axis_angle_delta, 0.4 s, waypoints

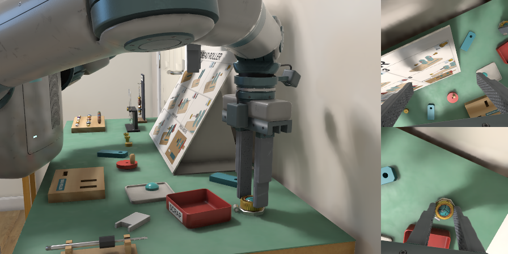R 541 -162 29, 0 0 -100, 50 -87 0, 36. L 433 88 235, 0 0 -100, 0 -100 0, 128. Camera 468 -824 275, -5 98 -19, 100 5 0

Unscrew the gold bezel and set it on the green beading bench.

right position: 0.0 -0.1 0.1; rotation: 0.00 0.00 1.00 21.2; gripper: 5.1
left position: 0.1 0.0 0.0
